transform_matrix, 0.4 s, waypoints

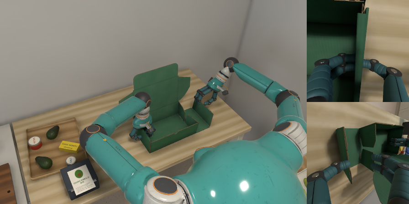R 520 -277 98, -2 60 -80, -1 80 60, 46, tips 0 -25 133, 12 38 139, -12 38 139. L 510 60 29, 0 0 -100, -2 100 0, 4, tips 0 11 129, 12 -10 130, -12 -10 129. Base. Camera -254 446 1028, 64 -37 -67, -48 -88 3
right matrix: -1.000 -0.005 -0.017 0.520 -0.015 0.800 0.600 -0.277 0.011 0.600 -0.800 0.098; gripper: 0.046; thumb: 0.000 -0.025 0.133; index: 0.012 0.038 0.139; middle: -0.012 0.038 0.139
left matrix: -1.000 -0.019 -0.002 0.510 -0.019 1.000 -0.004 0.060 0.002 -0.004 -1.000 0.029; gripper: 0.004; thumb: 0.000 0.011 0.129; index: 0.012 -0.010 0.130; middle: -0.012 -0.010 0.129
base: 0.000 0.000 0.000

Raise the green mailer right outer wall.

right matrix: -1.000 -0.004 -0.022 0.519 -0.017 0.795 0.607 -0.275 0.014 0.607 -0.795 0.095; gripper: 0.062; thumb: 0.000 -0.042 0.138
left matrix: -1.000 -0.017 -0.002 0.510 -0.017 1.000 -0.009 0.056 0.002 -0.008 -1.000 0.028; gripper: 0.000; thumb: 0.000 -0.006 0.117; index: 0.012 0.004 0.122; middle: -0.012 0.003 0.121
